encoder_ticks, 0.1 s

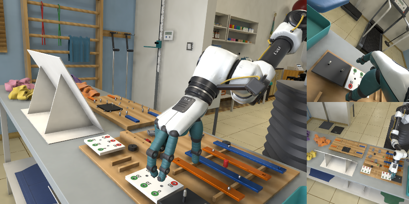R joints 40 30 67 8 -73 28, 585 -534 89, 0 0 -100, 77 -63 0, 90, tips 15 -6 124, 23 97 127, 7 100 125, -10 40 66, -21 39 59. Torso joints 332. Base. Camera 995 -512 315, -95 -19 -24, -21 98 7
2499,2391,2809,2138,1216,2363,90,15,-6,124,23,97,127,7,100,125,-10,40,66,-21,39,59,332,0,0,2048

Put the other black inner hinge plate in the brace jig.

2497,2392,2811,2141,1216,2363,90,15,-6,124,24,101,125,7,100,125,-10,40,66,-21,39,59,332,21,13,2056
